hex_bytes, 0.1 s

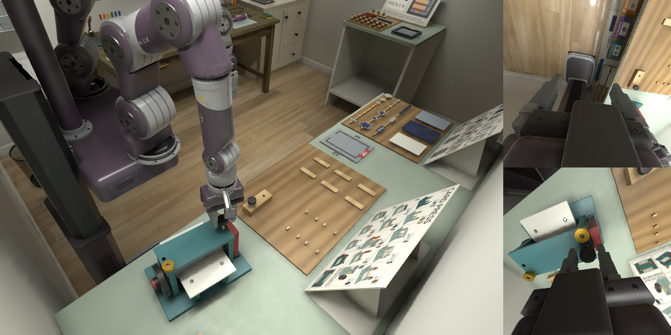R -44 650 485, 0 100 0, 90 0 44, 39. L -75 532 946, 0 100 0, 70 0 -71, 94. Base. Camera 1679, 3 69 72, 100 -5 0

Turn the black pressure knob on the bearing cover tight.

7FE7FE8067F6808833FF7800800800800800800000800800800
